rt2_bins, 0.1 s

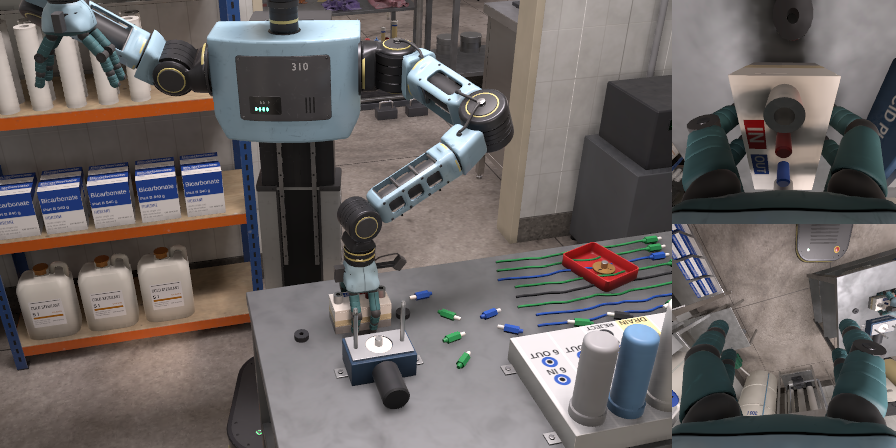R 363 -330 489, 0 0 -100, 0 100 0, 112, tips 19 -66 131, 19 66 131, -19 66 131, -19 -66 131. L 425 159 16, 0 0 -100, 97 25 0, 53, tips 18 34 131, 19 -34 131, -19 -34 131, -19 34 131. Base. Camera 1599 171 908, -86 -4 -50, -3 100 -2

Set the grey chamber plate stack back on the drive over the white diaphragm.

0 128 128 128 128 128 128 0 128 128 128 128 128 128 128 128 128 128 128 128 128 128 142 128 128 128 169 128 128 128 128 128 128 128 128 128 128 128 128 128 128 128
